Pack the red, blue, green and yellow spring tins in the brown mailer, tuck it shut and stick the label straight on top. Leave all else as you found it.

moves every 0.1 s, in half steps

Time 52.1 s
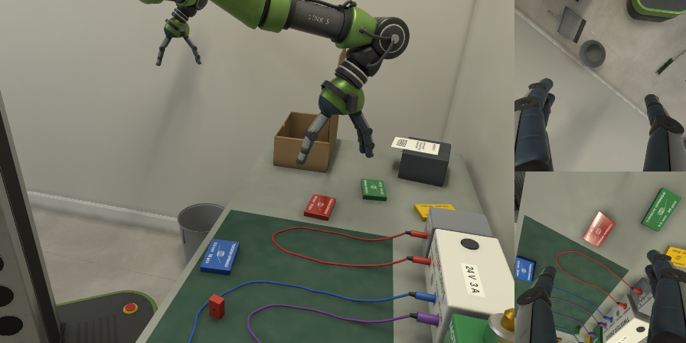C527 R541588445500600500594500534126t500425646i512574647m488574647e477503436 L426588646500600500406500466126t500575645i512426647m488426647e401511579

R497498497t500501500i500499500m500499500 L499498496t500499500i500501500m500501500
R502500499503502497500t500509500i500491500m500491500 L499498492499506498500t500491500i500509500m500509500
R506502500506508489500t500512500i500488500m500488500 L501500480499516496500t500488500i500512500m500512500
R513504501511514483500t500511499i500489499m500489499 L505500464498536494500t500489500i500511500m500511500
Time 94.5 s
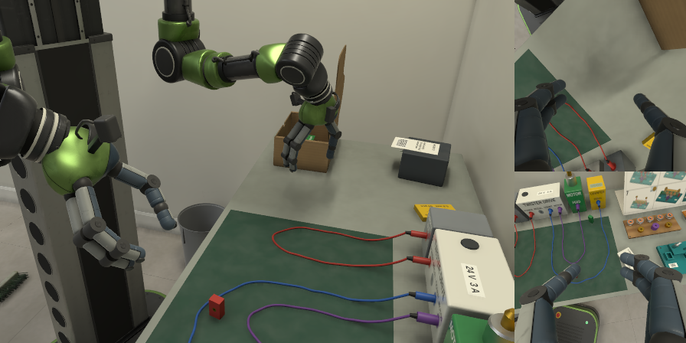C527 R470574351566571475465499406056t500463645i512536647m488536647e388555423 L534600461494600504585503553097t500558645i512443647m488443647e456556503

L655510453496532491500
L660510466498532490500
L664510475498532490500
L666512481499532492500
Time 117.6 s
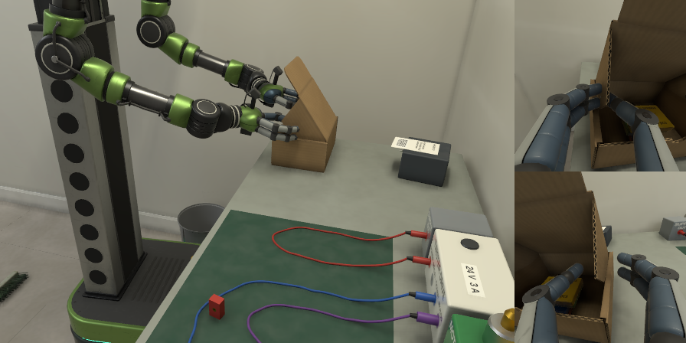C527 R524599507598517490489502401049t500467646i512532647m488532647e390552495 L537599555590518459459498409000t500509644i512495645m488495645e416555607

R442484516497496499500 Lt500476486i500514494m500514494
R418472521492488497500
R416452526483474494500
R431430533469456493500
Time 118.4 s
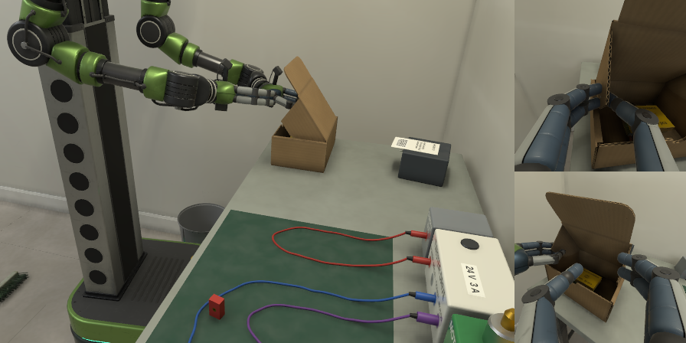C527 R506580519596514522525472408050t500466645i512533647m488533647e373546500 L537599555590518459459498409000t500509644i512495645m488495645e416555607

R481380557425450505500
R501390547420458509500
R531404537417470513500
R563414525414486516500
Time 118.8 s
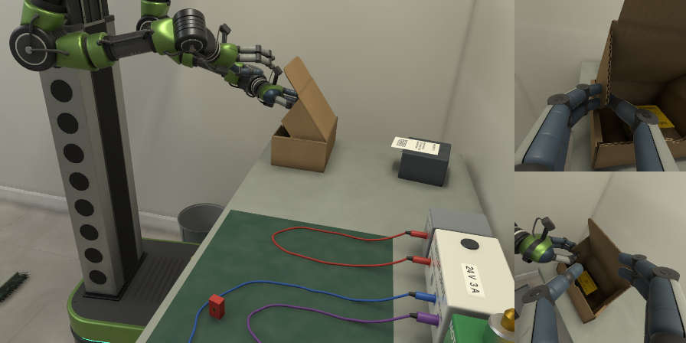C527 R504563528588531537548439437050t500466645i512533647m488533647e379549494 L537599555590518459459498409000t500509644i512495645m488495645e416555607

R589420519415506513500
R606426515416526511500
R606440513421538507500
R592464512427546507500
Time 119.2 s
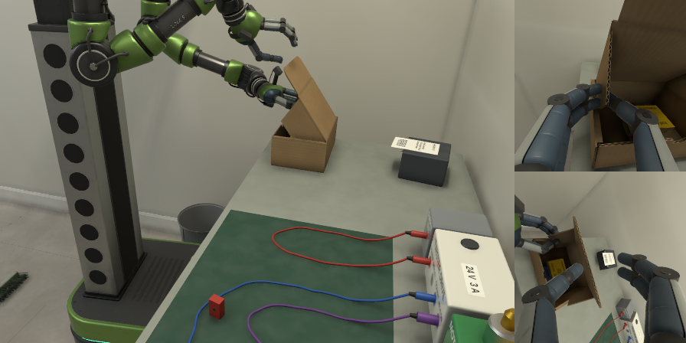C527 R520552530586549511550420467050t500466645i512533647m488533647e411556494 L537599555590518459459498409000t500509644i512495645m488495645e416555607

R569496508441542503500
R543534505460530502500
R513558501478516504500
R486570503494506511500
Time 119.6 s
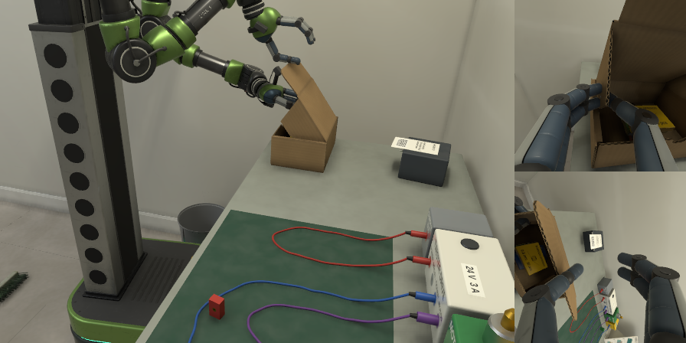C527 R529555531585550482546414480048t500467645i512533647m488533647e425555501 L537599555590518459459498409000t500509644i512495645m488495645e416555607

R472574504505502518500
R468576506512500525500t500498500
R474578506513498529500t500497500
R487580501514498531500
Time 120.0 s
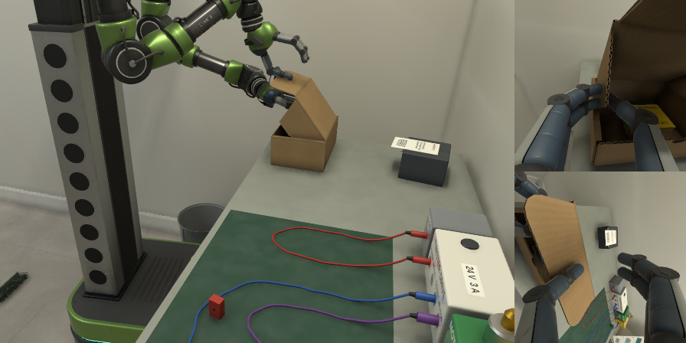C527 R525566532578560483556421477048t500468645i512533647m488533647e423555500 L537599555590518459459498409000t500509644i512495645m488495645e416555607

R500576496512498530500
R510568492510500526500t500493501
R510548494507500519500t500491502
R503520497505500507500t500491502
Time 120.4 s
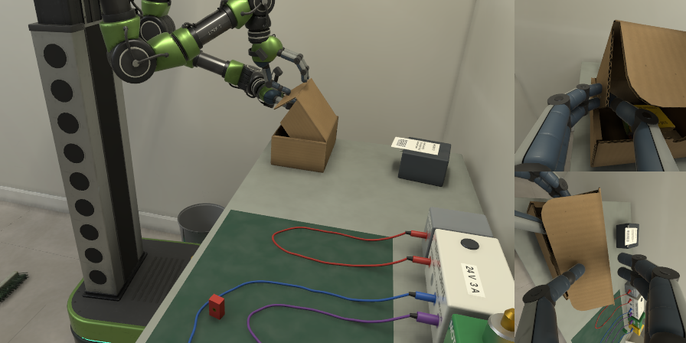C527 R526577531568572486567431473048t500468645i512533647m488533647e426555500 L537599555590517459459498409000t500509644i512495645m488495645e416555607

R494498500t500493501
R486486503500498496500t500495501
R486484503
R490488502499500496500
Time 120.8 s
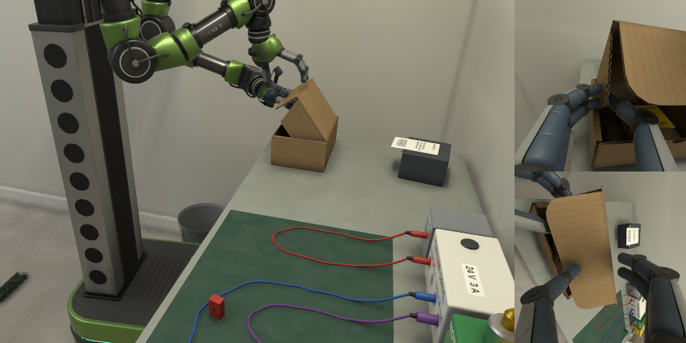C527 R525576531568572487567431473053t500463646i512533647m488533647e425555500 L537599555590518459459498409000t500509644i512495645m488495645e416555607

Rt500499500
hold
Rt500501500
Rt500501500
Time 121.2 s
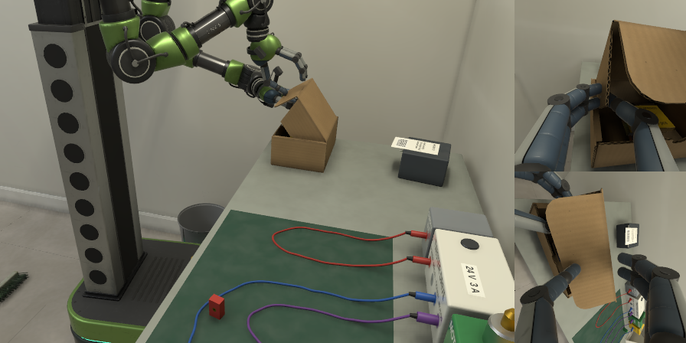C527 R524575532569571486567431473053t500463646i512533647m488533647e425555500 L537599555590518459459498409000t500509644i512495645m488495645e416555607

Rt500501500 Lt500480488i500511495m500511495
Rt500501500 Lt500492496i500504498m500504498
Rt500502500 Lt500501500i500499500m500499500
Lt500502500i500498500m500498500
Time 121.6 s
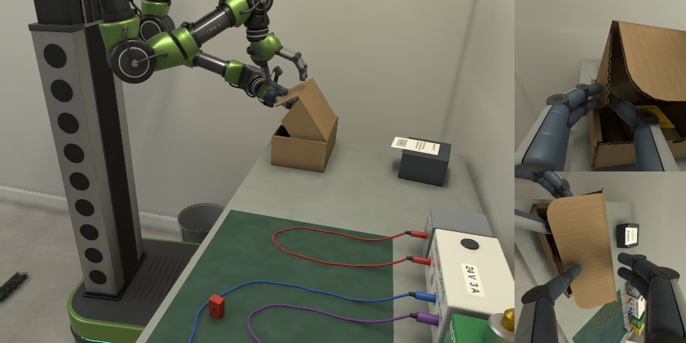C527 R524575532569571486567431473051t500465646i512533647m488533647e425555500 L537599555590517459459498409000t500511645i512494646m488494645e416555607

Lt500503500i500497500m500497500
Lt500503500i500496500m500496500
Lt500511500i500487500m500487500
Rt500501499 Lt500519501i500479501m500479501
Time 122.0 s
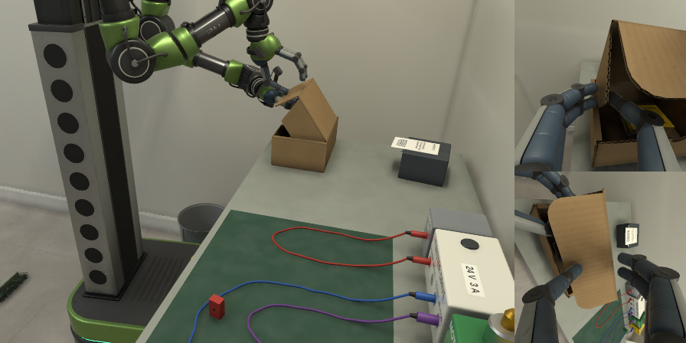C527 R524575532569571486567431473050t500466646i512533647m488533647e425555500 L537599555590517459459498409016t500519645i512486646m488485645e416555607

Lt500524500i500476501m500476501
Lt500517500i500480501m500481501
Li500488500
Rt500499501
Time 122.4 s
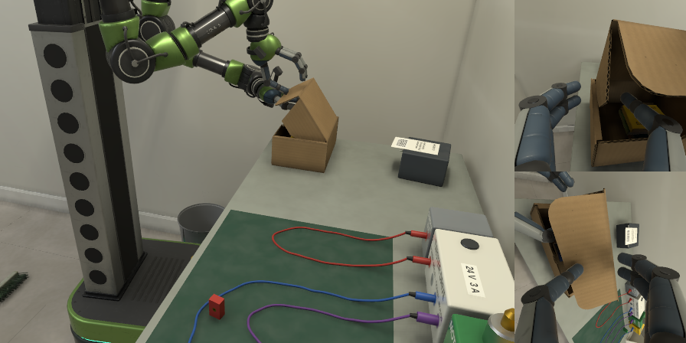C527 R524575532569571486567431473049t500467645i512533647m488533647e425555500 L537599555590517459459498409058t500539645i512463647m488464647e416555607

hold
hold
L496500501m500499500
Rt500498500 L479496506
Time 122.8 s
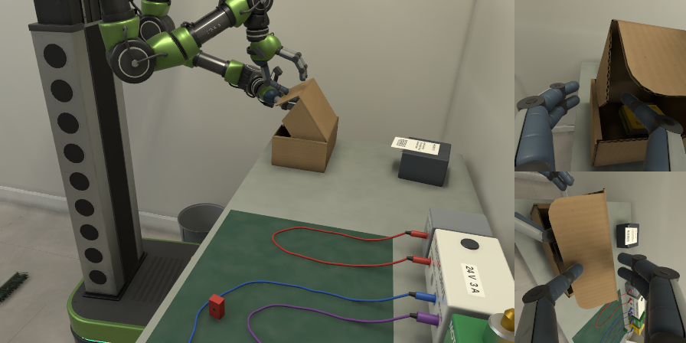C527 R524575532569571486567431473049t500467645i512533647m488533647e425555500 L537599555590517459459498409059t500539645i512462647m488463647e416555607

L456490515
L434486530501498504500
L427482543504496511500
L455482560513490527500
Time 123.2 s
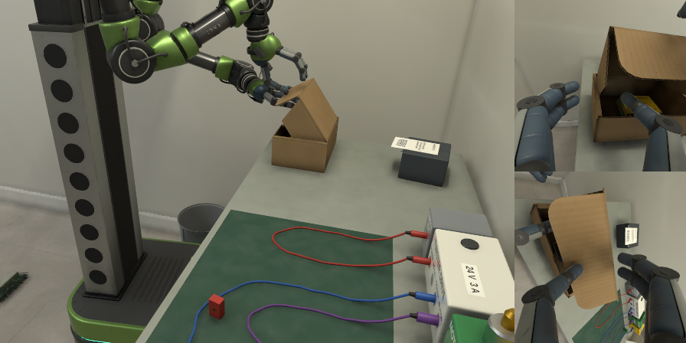C527 R524575532569571486567431473049t500467645i512533647m488533647e425555500 L527597560589521460460498408059t500539645i512462647m488462647e407553607

Rt500498501 L499484571521484543500
L549490565526484556500
L583498549529486564500
L608502525529492568500
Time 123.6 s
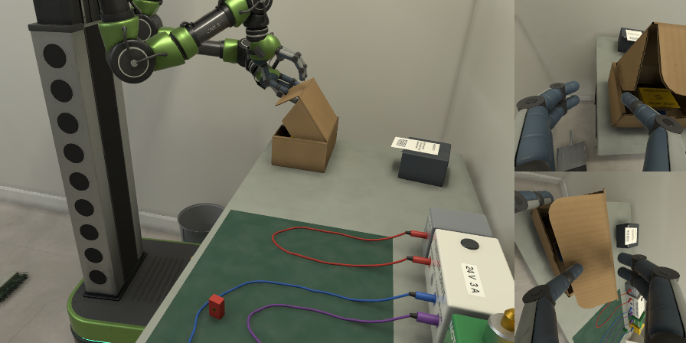C527 R524575532569571486566430473049t500466646i512533647m488533647e425555500 L534597569581551471466499406059t500539645i512462647m488462647e408553605

Rt500498500 L624506504529498570500
Rt500498500 L632508486527502571500
L637508471525506572500
L634512448520508569500
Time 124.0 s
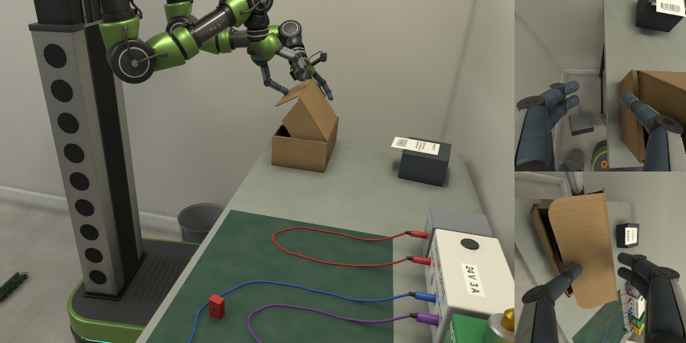C527 R524575531569571486567431473050t500466646i512533647m488533647e425555500 L555600567554581479465500406059t500539645i512462647m488462647e440555604

L627516430515510567500
L602522403506510560500
L574524386499512552500
L530524373492512542500
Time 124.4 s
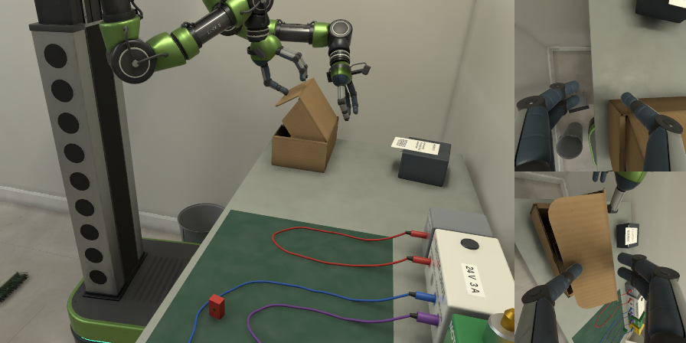C527 R524575531569571486567431473050t500466646i512533647m488533647e425555500 L571605552524595480461490408060t500539645i512462647m488462647e477542596

L490526369487512533500
L456526380485512527500
L437524398486512525500
L435518431489512521500
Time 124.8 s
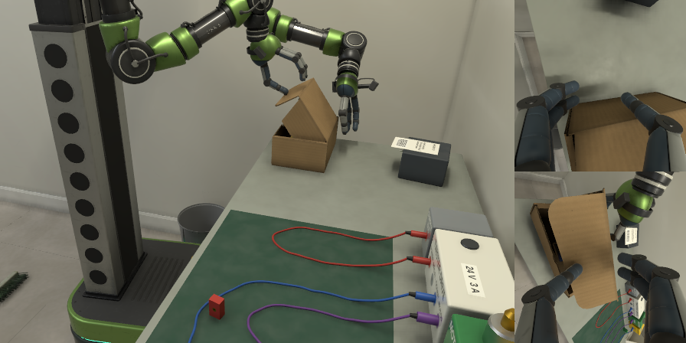C527 R524575531569571486567431473050t500466646i512533647m488533647e425555500 L565609534507596472457478412060t500539645i512462647m488462647e489532588

R500502500 L444512461493510516500
R501512497501500504500t500499500 L462506485495506510500
R504524494505500509500 L479502495
R507534491507502512500
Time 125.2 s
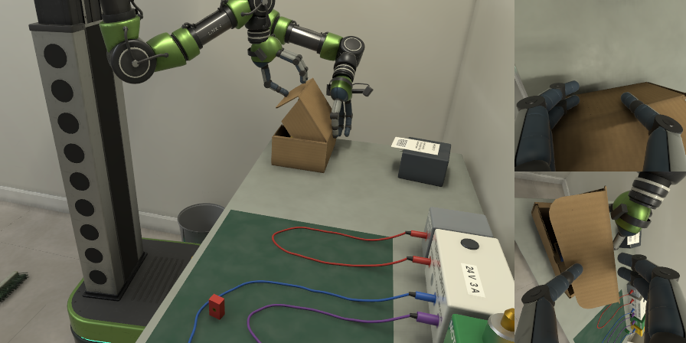C527 R525577531567573488568433472050t500466645i512533647m488533647e425555500 L559610530501595469456473414059t500539645i512462647m488462647e489532586

R509542490505502513500 L494500500
R508542493504502509500
R507542495503500507500
R503540497
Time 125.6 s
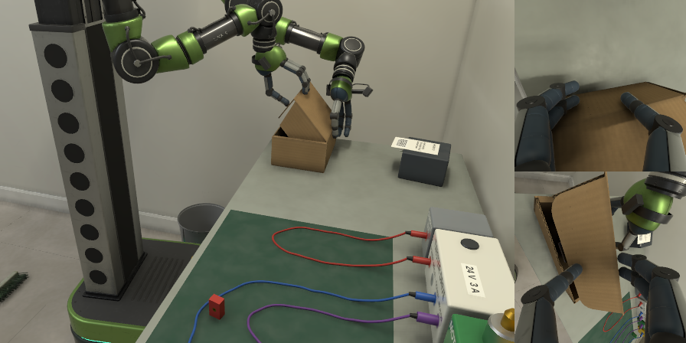C527 R526584530562577489572438469051t500465645i512533647m488534647e427555500 L559610530500595469456472414059t500539645i512462647m488462647e489532586

R501540497
R498538501499500498500 Lt500501501
R496536501
R495536504500500500500
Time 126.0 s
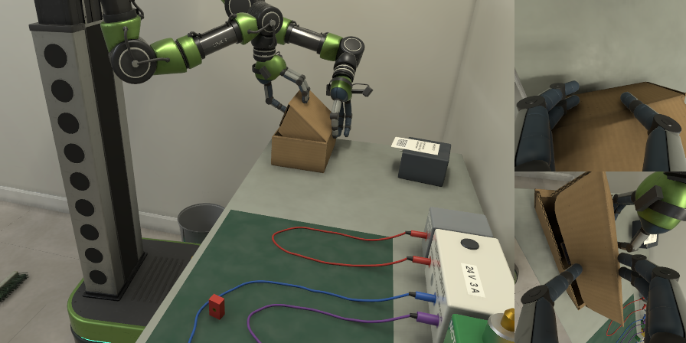C527 R526590530562578489572438469051t500465645i512533647m488534647e426555500 L559610530500595469456472414059t500539646i512462647m488462647e489532586

R496534506501500502500 L496498501502502499500
R498532507503500507500t500501500
R500530506506500510500t500501500 Lt500502500
R504524505508500516500m500498500
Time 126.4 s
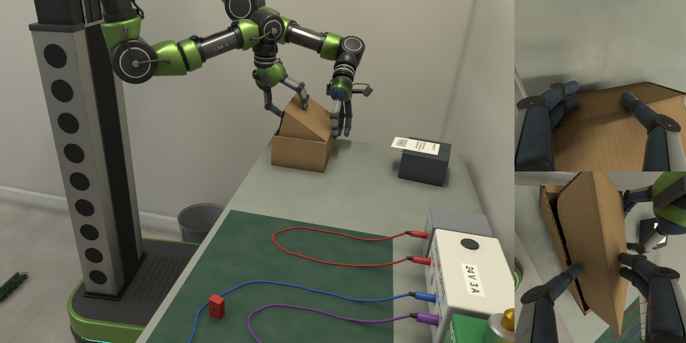C527 R526595531559580490575441468053t500464645i512533647m488535646e426555500 L559610530500595470456473414059t500539646i512462647m488462647e489532586

R505520502509500518500m500499500 L496500501500500500500t500502499
Rt500505500i500497500m500496500
Rt500507499i500496500m500494500
R500504500501500504500
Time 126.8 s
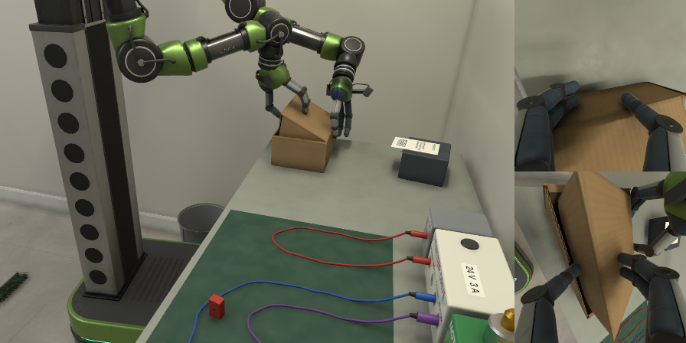C527 R526597531553584492578447467052t500465646i512532647m488535646e430554500 L559610530500595470456473414059t500539645i512462647m488462647e489532586

R500502500
hold
hold
R493504503501500504500t500503500i500498500m500497500
R487506505t500501500i500499500m500499500
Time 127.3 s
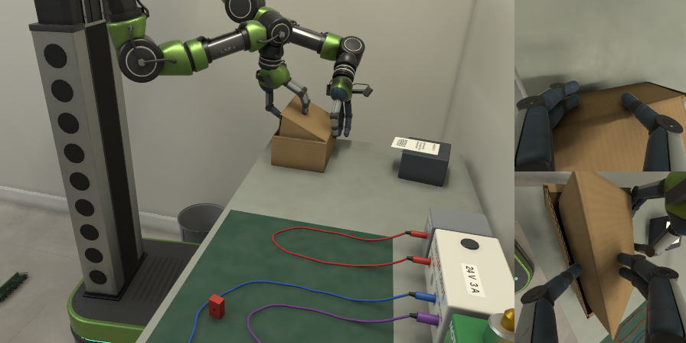C527 R526597531553585492579448466051t500465645i512532647m488534646e430554501 L559610530500595470456473414059t500539645i512462647m488462647e489532586

R483508506t500499500i500501500m500501500 Lt500502501
R481510507t500498500i500502500m500502500
R479520508t500497500i500503500m500502500
R478530509499500498500t500494500i500506500m500504500
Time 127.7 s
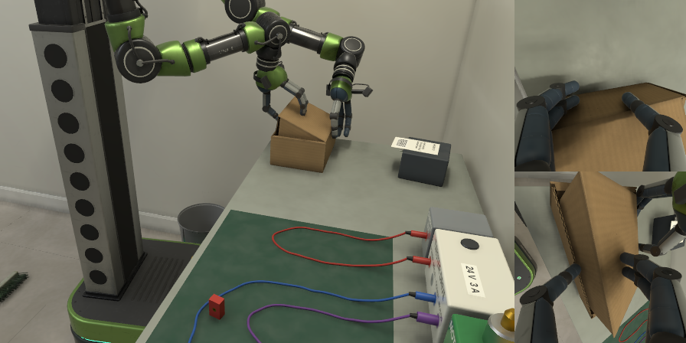C527 R524599532552585493579449466059t500463646i512537647m488540647e428555500 L559610530500595470456473414061t500541646i512462647m488462647e489532586

R477540507499500496500t500489500i500512500m500510500
R479544506497500493500i500512499m500510500 Lt500499500
R482546505496498491500i500510499m500508500
R488546502496498491500i500506499 Lt500498499
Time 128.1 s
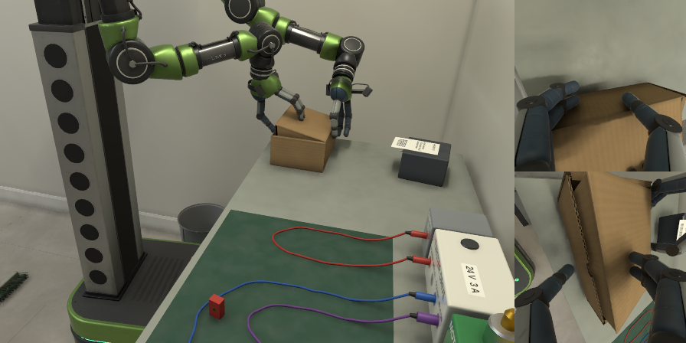C527 R521605533555583491577446467081t500452646i512549646m488552646e424555499 L559610530500595470456473414061t500541646i512462647m488462647e489532586

R492540501
R493534503498500494500i500497500m500498500
R494522502i500496501m500496501
Ri500495501m500495501
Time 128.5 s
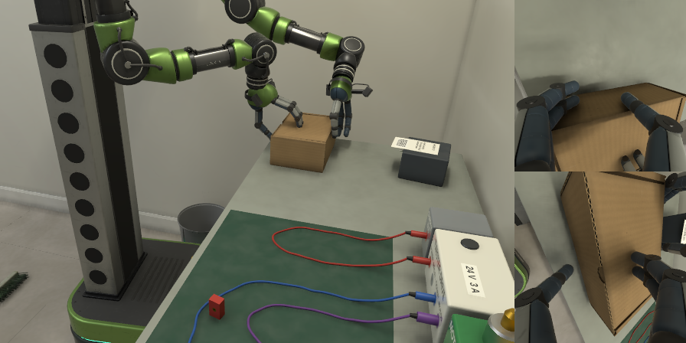C527 R520611533558581490575443468084t500452646i512551646m488554646e422556498 L559610530500595470456473414059t500539645i512462647m488462647e489532586

Rm500494501
Ri500495501m500492501
Rm500491501
Ri500494500m500490501
R492494501t500508500i500499500m500498501 L504488500498500501500t500492500i500508500m500508500
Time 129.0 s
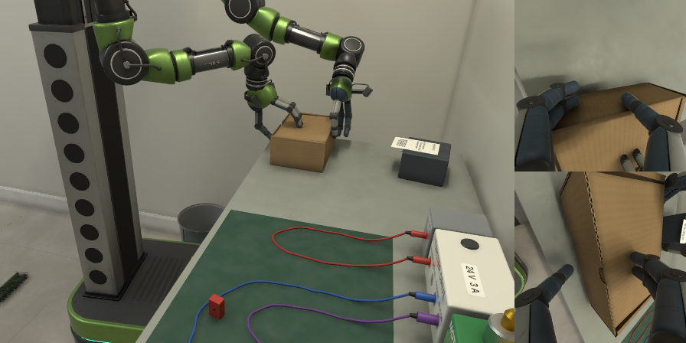C527 R520611533559580490575442468083t500452646i512550647m488553646e421556498 L559610530500595470456473414059t500539645i512462647m488462647e489532586

R481474505t500512500i500501500m500499500 L516468502495498504500t500488500i500512500m500512500
R474444504501500497500t500512500i500501500 L523444515489492511500t500489500i500512500m500511500
R475408501501498487500t500512500m500501500 L519424533481486518500t500494499i500505499m500505499
R500398483500498472500t500512500m500501500 L506416554475482525500t500498500i500503500m500503500
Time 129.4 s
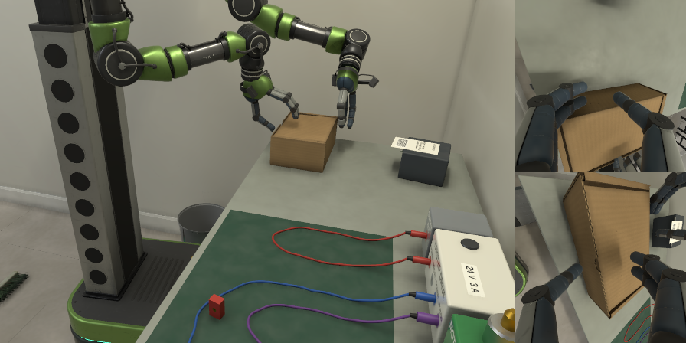C527 R517602534561579491573440468068t500467646i512550647m488553647e418556497 L562602533496593464462465415036t500527645i512474646m488474646e491531588

R542408460497498458500t500512500 L488418573473482525500t500494499i500506499m500506499
R585434442495498453500t500502499i500495500m500495500 L467434586476486522500t500486496i500512497m500511497
R613458433492500456500t500509497i500487500m500486500 L447458591484490515500t500498500i500502500m500502500
R630478433492500462500t500503500i500493500m500493500 L441480585t500505502i500496501m500496501
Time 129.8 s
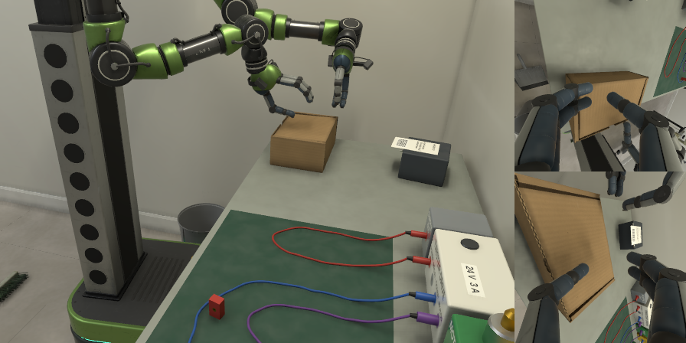C527 R530591525578562490557424470050t500477644i512543647m488545647e416556496 L557592546489587452473451417022t500520644i512480645m488480645e485537597

R638488436490502469500t500503501i500489500m500489500 L444492571
R642496439493502475500i500488500m500488500 L457498549
R643502443495500481500i500488500m500488500 L474500527
R643518447i500488500m500488500
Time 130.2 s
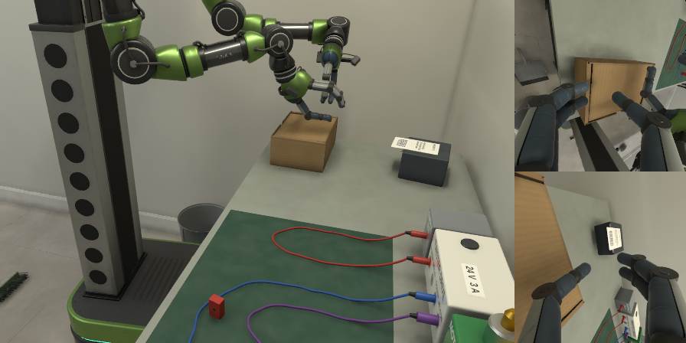C527 R553590516585551487546416473037t500478646i512531647m488533647e427555498 L551591553489587451474450417033t500526646i512475646m488475646e476543601

R639538455499496496500i500489500m500488500
R631562467500494504500i500495500m500489500
R616582479501492513500i500495500m500495500
R597580486499494515500t500504499i500496499m500497499
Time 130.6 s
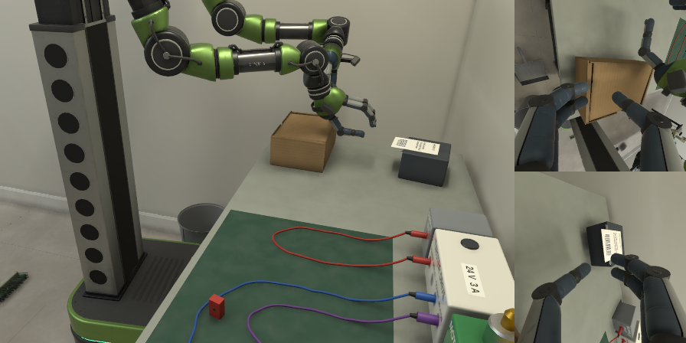C527 R574601511584553490549417475028t500478646i512523647m488523647e447550500 L551591554489587452474450417033t500526646i512475646m488475646e476543601

R578562491501496513500t500500499i500498500m500498500
R555536494t500499500
R531516497
hold
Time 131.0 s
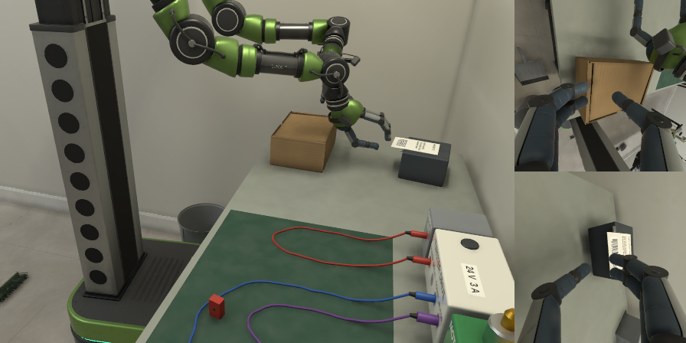C527 R583607510582556491553419476026t500478645i512521647m488521647e462543501 L551591554489587452474450417033t500526646i512475646m488475646e476543601

hold
hold
hold
R510498498t500503500i500497500m500497500
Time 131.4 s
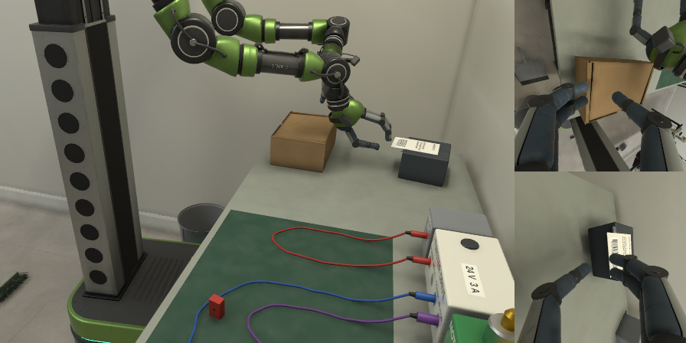C527 R583607510582556491553419476026t500478645i512521647m488521647e462543501 L551591554489587452474450417033t500526646i512475646m488475646e476543601

R525498497t500506499i500495499m500495499
R536498495t500503500i500497500m500498500
R541498495t500506498i500495499m500495499
R541498495t500499500i500500501m500501500
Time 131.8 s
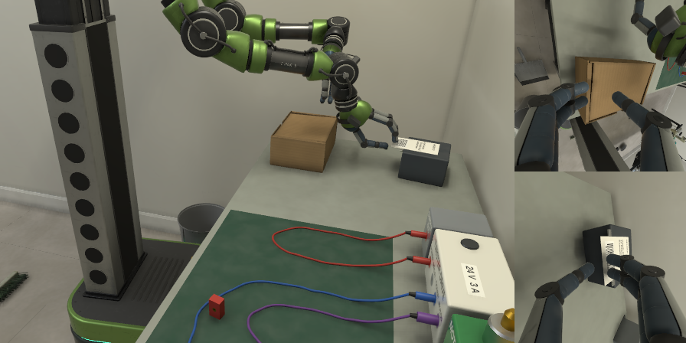C527 R589607509582556491553419475016t500484644i512516646m488516646e468539501 L551591554489587452474450417033t500526646i512475646m488475646e476543601

R535498495i500501500m500501500
R522496496t500497501
Ri500501500
hold
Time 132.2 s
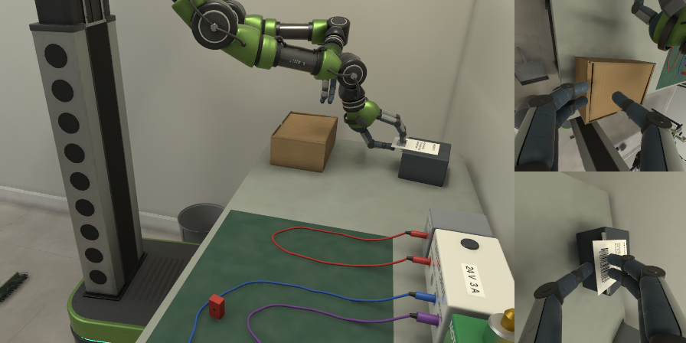C527 R593607509582557491553419475020t500481645i512518646m488518646e474535501 L551591554489587452474450417033t500526646i512475646m488475646e476543601

hold
R497498499
hold
Rt500504500i500495500m500496500
hold
Rt500504500i500495500m500496500
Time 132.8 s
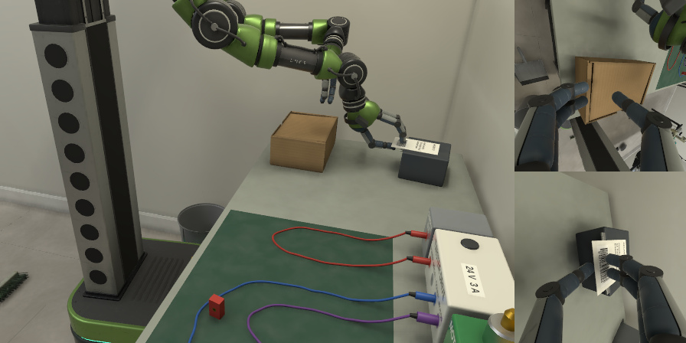C527 R593607509582557491553419475015t500484645i512515647m488515646e474534501 L551591554489587452474450417033t500526646i512475646m488475646e476543601

Rt500504500i500495500m500496500
Rt500504500i500495500m500496500
Rt500504500i500495500m500496500
Rt500504500i500495500m500495500
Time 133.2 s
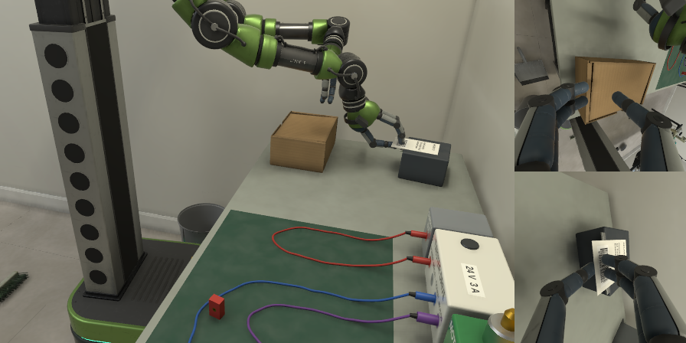C527 R593607509582557491553419475006t500488645i512510647m488512647e474534501 L551591554489587452474450417033t500526646i512475646m488475646e476543601

Rt500502500i500495500m500501500
Rt500504498i500497498m500496498
Rt500513493i500490495m500488495
Rt500521488i500484491m500482492
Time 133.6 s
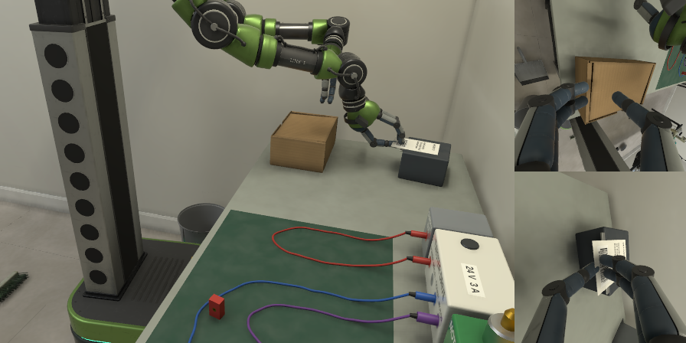C527 R593607509582556491553419476001t500491644i512507646m488511646e474534501 L551591554489587452474450417033t500526646i512475646m488475646e476543601

Rt500521488i500482490m500480490
Rt500518490i500481490m500481491
hold
R496502500
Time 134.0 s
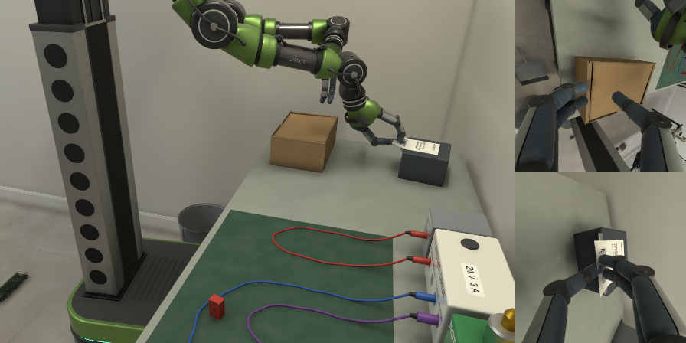C527 R593606509583556491552418476000t500494643i512507646m488509646e474534501 L551591554489587452474450417033t500526646i512475646m488475646e476543601

R494498500
R494492500
R494486500
R488476502
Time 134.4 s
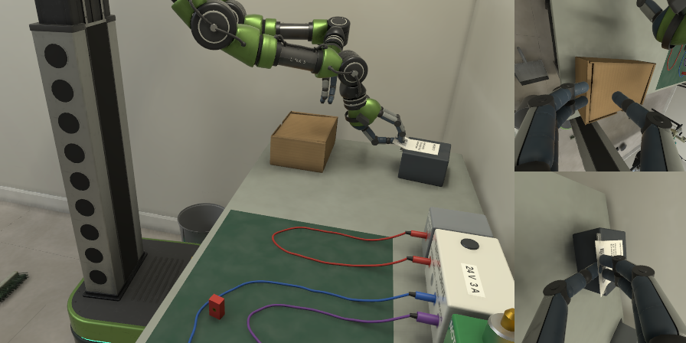C527 R594605509582556491553419476000t500494643i512506646m488508646e474535501 L551591554488587452474450417033t500526646i512475646m488475646e476543601

R477464502
R462448506
R453434505t500512494i500483492m500485493
R438428511499498496500t500513494i500482491m500485492
